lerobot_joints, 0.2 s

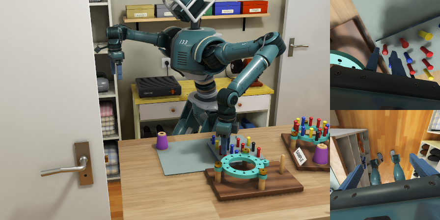R joints 102 27 -87 98 -78 97 -107, 437 -73 240, 0 0 -100, 0 -100 0, 110. L joints 48 117 -80 107 -79 58 -60, 206 587 70, 0 0 -100, -75 -66 0, 28. Torso joints 412. Base. Camera 858 1546 673, -36 -86 -36, -92 40 -3
{"right_j1.pos": 102.2, "right_j2.pos": 26.8, "right_j3.pos": -87.0, "right_j4.pos": 98.3, "right_j5.pos": -77.9, "right_j6.pos": 96.7, "right_j7.pos": -107.5, "right_grip.pos": 100, "left_j1.pos": 48.0, "left_j2.pos": 117.3, "left_j3.pos": -80.2, "left_j4.pos": 106.7, "left_j5.pos": -79.3, "left_j6.pos": 58.2, "left_j7.pos": -60.4, "left_grip.pos": 25, "t1.pos": 412.2, "forward.pos": 0.0, "left.pos": 0.0, "turn_left.pos": 0.0}

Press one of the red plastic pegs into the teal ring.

{"right_j1.pos": 102.2, "right_j2.pos": 26.8, "right_j3.pos": -87.0, "right_j4.pos": 98.3, "right_j5.pos": -77.9, "right_j6.pos": 96.7, "right_j7.pos": -107.5, "right_grip.pos": 100, "left_j1.pos": 47.4, "left_j2.pos": 116.0, "left_j3.pos": -81.7, "left_j4.pos": 106.1, "left_j5.pos": -80.0, "left_j6.pos": 56.1, "left_j7.pos": -60.1, "left_grip.pos": 25, "t1.pos": 412.2, "forward.pos": 0.0, "left.pos": 0.0, "turn_left.pos": 0.0}
